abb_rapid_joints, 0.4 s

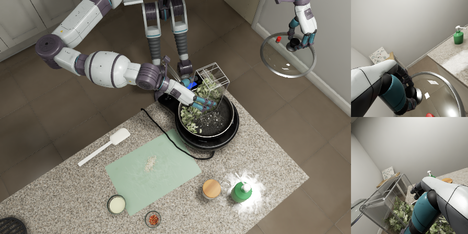R joints 103 52 -79 115 89 -32 65, 670 27 1174, -24 80 -55, 96 28 -1, 119, tips 21 -15 151, 29 131 153, 5 119 156. L joints 150 92 -102 129 72 -90 56, 536 478 1224, 1 0 -100, -93 -38 -1, 32, tips 21 -29 153, 34 -82 154, 9 -81 154. Torso joints 481. Base. Camera 1247 -213 2250, -41 8 -91, 21 98 0
T_ROB_R: MoveAbsJ [102.9,52.1,-78.5,115.2,89.0,-32.2,65.5], vmax, fine, tool0;
T_ROB_R: g_MoveTo 119.0;
T_ROB_R: Set_thumb [20.8,-15.3,150.8];
T_ROB_R: Set_index [28.7,131.2,152.7];
T_ROB_R: Set_middle [4.9,119.2,155.7];
T_ROB_L: MoveAbsJ [149.6,92.0,-102.4,129.1,72.4,-89.7,56.3], vmax, fine, tool0;
T_ROB_L: g_MoveTo 31.9;
T_ROB_L: Set_thumb [20.8,-29.3,153.0];
T_ROB_L: Set_index [34.1,-81.9,154.2];
T_ROB_L: Set_middle [8.9,-81.2,154.5];
Set_torso [480.6];
Set_base [0.0,0.0,0.0];

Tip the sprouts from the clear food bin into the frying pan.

T_ROB_R: MoveAbsJ [100.9,50.8,-76.9,111.9,93.9,-30.8,61.1], vmax, fine, tool0;
T_ROB_R: g_MoveTo 105.5;
T_ROB_R: Set_thumb [23.2,11.7,155.8];
T_ROB_R: Set_index [27.9,106.3,158.3];
T_ROB_R: Set_middle [5.8,102.0,154.9];
T_ROB_L: MoveAbsJ [149.7,91.9,-102.3,129.1,72.6,-90.0,56.3], vmax, fine, tool0;
T_ROB_L: g_MoveTo 17.1;
T_ROB_L: Set_thumb [23.5,-59.5,144.0];
T_ROB_L: Set_index [31.3,-63.5,147.6];
T_ROB_L: Set_middle [8.0,-67.4,148.7];
